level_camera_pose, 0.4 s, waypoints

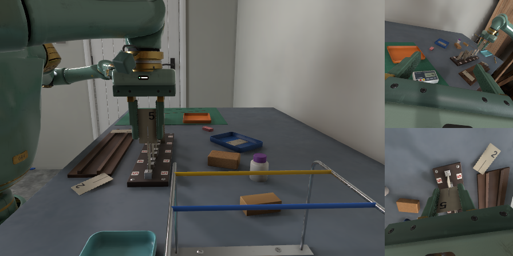R -87 136 468, 0 100 -1, -100 0 -4, 36. L -242 65 1021, 72 11 -68, -66 -16 -73, 110. Camera 237, 0 26 97, 100 0 0
R478534367500600499400500496036 L440516505572511432434484427110

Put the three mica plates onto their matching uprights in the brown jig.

R478538367500600499400500496000
